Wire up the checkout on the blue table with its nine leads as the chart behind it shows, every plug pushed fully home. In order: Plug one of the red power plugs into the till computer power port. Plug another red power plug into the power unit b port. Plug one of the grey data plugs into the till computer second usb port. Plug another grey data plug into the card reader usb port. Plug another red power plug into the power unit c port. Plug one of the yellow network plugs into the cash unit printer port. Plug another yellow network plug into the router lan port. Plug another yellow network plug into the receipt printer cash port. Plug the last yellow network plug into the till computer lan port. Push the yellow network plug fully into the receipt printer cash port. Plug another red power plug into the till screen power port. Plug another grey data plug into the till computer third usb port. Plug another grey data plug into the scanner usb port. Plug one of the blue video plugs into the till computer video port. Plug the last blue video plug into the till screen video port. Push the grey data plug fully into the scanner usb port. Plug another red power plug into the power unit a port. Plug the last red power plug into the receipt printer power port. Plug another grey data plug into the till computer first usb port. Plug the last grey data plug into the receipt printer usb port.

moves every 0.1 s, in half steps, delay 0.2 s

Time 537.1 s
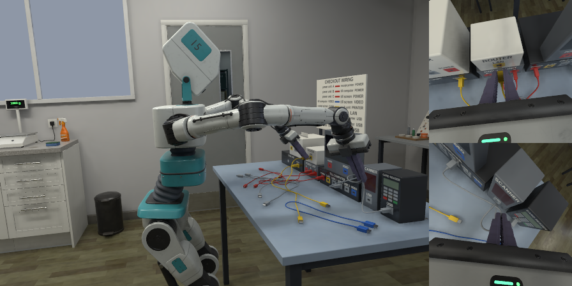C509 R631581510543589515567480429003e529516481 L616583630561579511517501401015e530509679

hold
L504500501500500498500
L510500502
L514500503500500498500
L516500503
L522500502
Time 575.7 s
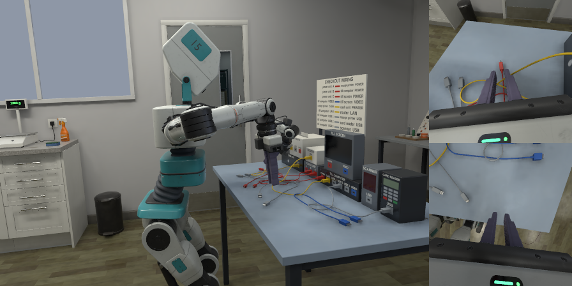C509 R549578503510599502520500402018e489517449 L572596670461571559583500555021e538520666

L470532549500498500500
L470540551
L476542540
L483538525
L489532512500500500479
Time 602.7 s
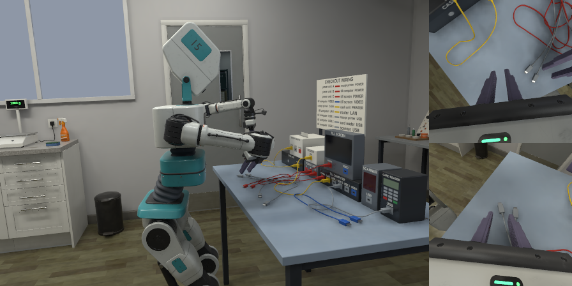C509 R536601639466571562587499549039e541546525 L555578678510599498480500402022e484520717

hold
R487506526500508500500
R476514550500516500500
R474522552500516500500
R480526541502514500500
R487528524502508500500
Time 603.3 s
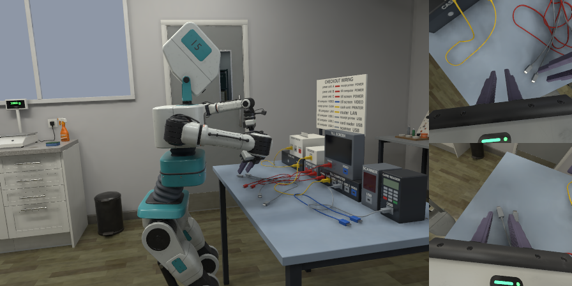C509 R533603646470571564591500542039e540546530 L555578678510599498480500402022e484520717

R494526511500504500461
R499514506
R500506500500500500500
hold
hold
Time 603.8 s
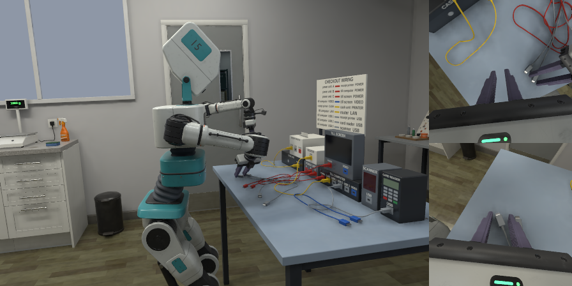C509 R531608651474571566593500537039e539548533 L555578678510599498480500402022e484520717

hold
R500496500
R500478500
R502456498500504500500
R515438485500516500500
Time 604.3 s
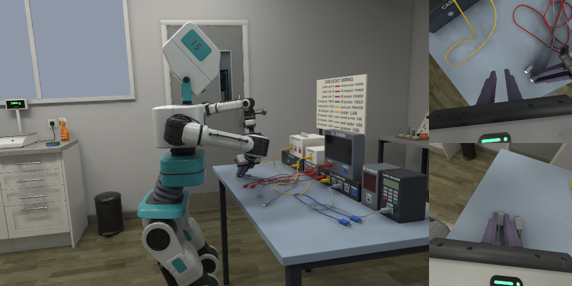C509 R531608650474571566593500537016e539548533 L555578678510599498480500402022e484520717

R531430467500528500500
R547440446500536500500
R561458428502538500500e503436421
R567472419502540502500e495444420
R568480415500540502500e489460420
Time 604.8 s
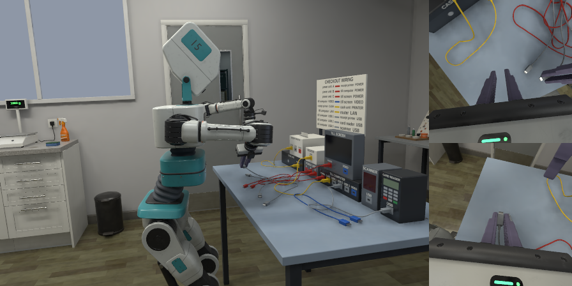C509 R539592641490571570599499515016e542530518 L555578678510599497480500402022e484520717

R566484413500540500500e484468426
R568486411500540500500
R568490411500540502500
R566490411500540502500
R567492409500540500500
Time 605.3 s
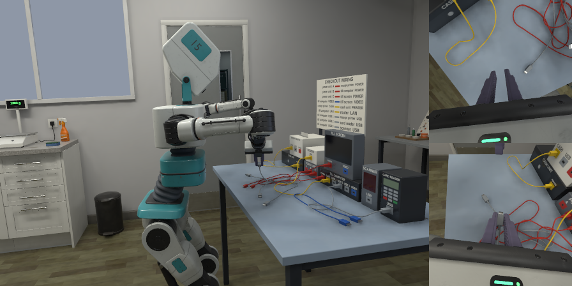C509 R558587618517570569597500477016e538523496 L555578678510599497480500402022e484520717

R569492410500540500500e472494444
R567492409500540500500
R567492409498538500500
R567494407498540500500
R567496407500540500500
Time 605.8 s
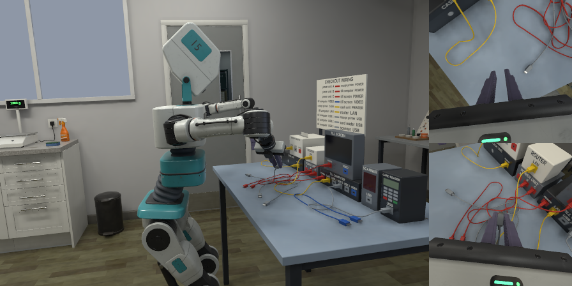C509 R575585595539570560584501445016e532522483 L555578678510599497480500402022e484520717

R569498408500540500500e481500474
R569502408500540500500e484500478
R571510410498540500500e492506490
R573520417498540500500e500514500
R577532428500540498500e510522510
